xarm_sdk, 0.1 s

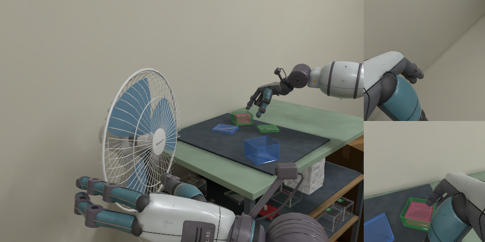R 844 -706 85, 45 37 -81, 65 -76 0, 64, tips 21 0 153, 21 115 154, 9 55 93. L 713 366 283, 92 -40 -2, -39 -89 -24, 119, tips 21 14 152, 30 -130 154, 6 -130 154. Base. Camera 421 722 537, 46 -83 -32, -88 -48 -3
right.set_servo_cartesian([843.6, -705.9, 85.3, 179.7, -35.7, 40.5])
right.set_gripper_position(459)
right.move_thumb(20.9, 0.2, 152.8)
right.move_index(21.0, 115.1, 154.3)
right.move_middle(8.8, 54.8, 92.6)
left.set_servo_cartesian([712.6, 366.0, 282.6, -95.2, -75.9, -108.2])
left.set_gripper_position(850)
left.move_thumb(21.4, 13.5, 151.9)
left.move_index(29.9, -129.6, 153.6)
left.move_middle(5.8, -130.2, 154.5)
base.move(0.0, 0.0, 0.0)

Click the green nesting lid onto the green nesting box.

right.set_servo_cartesian([835.2, -705.6, 90.4, 179.7, -36.2, 40.0])
right.set_gripper_position(437)
right.move_thumb(20.9, 4.2, 152.8)
right.move_index(21.0, 112.1, 154.3)
right.move_middle(8.8, 54.8, 92.7)
left.set_servo_cartesian([712.5, 365.9, 282.7, -95.2, -75.9, -108.3])
left.move_index(29.9, -129.5, 153.6)
left.move_middle(5.8, -130.1, 154.5)
base.move(0.0, -0.1, 0.0)
